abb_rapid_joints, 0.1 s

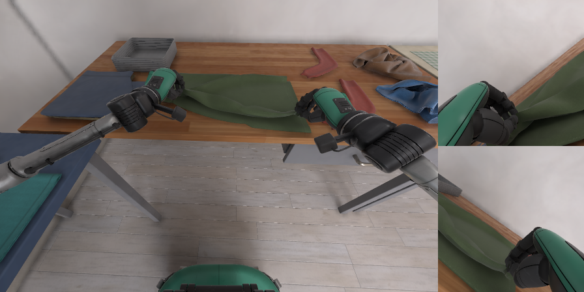R joints 10 58 -2 136 -164 43 -131, 557 -225 857, 59 16 -79, 79 9 61, 0, tips 16 53 119, 17 58 126, 4 50 123, -12 50 122, -28 52 109. L joints 64 51 -58 112 -1 -42 67, 670 127 851, 65 -15 -74, -72 19 -67, 0, tips 18 -48 120, 21 -60 125, 4 -57 124, -12 -53 122, -28 -54 109. Torso joints 127. Base. Head 0 35. Camera 210 0 1151, 61 0 -79, 0 -100 0
T_ROB_R: MoveAbsJ [9.9,58.3,-2.2,136.1,-163.8,42.8,-131.2], vmax, fine, tool0;
T_ROB_R: g_MoveTo 0.0;
T_ROB_R: Set_thumb [15.9,52.6,118.8];
T_ROB_R: Set_index [16.9,58.3,125.8];
T_ROB_R: Set_middle [4.2,49.8,122.8];
T_ROB_R: Set_ring [-12.2,50.2,121.9];
T_ROB_R: Set_little [-28.0,52.0,109.3];
T_ROB_L: MoveAbsJ [63.7,51.4,-57.7,112.4,-0.8,-41.9,67.2], vmax, fine, tool0;
T_ROB_L: g_MoveTo 0.0;
T_ROB_L: Set_thumb [17.6,-47.7,119.8];
T_ROB_L: Set_index [20.9,-59.9,125.3];
T_ROB_L: Set_middle [3.7,-56.5,124.4];
T_ROB_L: Set_ring [-12.2,-52.7,122.1];
T_ROB_L: Set_little [-27.6,-54.2,109.4];
Set_torso [127.3];
Set_base [0.0,0.0,0.0];
Set_head [0.0,35.5];

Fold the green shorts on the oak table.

T_ROB_R: MoveAbsJ [8.8,58.4,-1.5,136.2,-163.8,42.1,-131.1], vmax, fine, tool0;
T_ROB_R: Set_thumb [19.2,69.4,109.0];
T_ROB_R: Set_index [19.8,38.6,117.5];
T_ROB_R: Set_middle [4.9,47.5,120.8];
T_ROB_R: Set_ring [-12.2,50.1,121.9];
T_ROB_R: Set_little [-27.9,52.0,109.3];
T_ROB_L: MoveAbsJ [63.4,51.6,-57.6,112.7,-1.1,-41.9,67.3], vmax, fine, tool0;
T_ROB_L: Set_thumb [18.9,-66.2,109.8];
T_ROB_L: Set_index [19.9,-41.4,117.6];
T_ROB_L: Set_middle [4.3,-49.0,120.7];
T_ROB_L: Set_ring [-12.2,-52.9,122.0];
T_ROB_L: Set_little [-27.5,-54.2,109.4];
Set_base [-0.1,0.0,0.0];
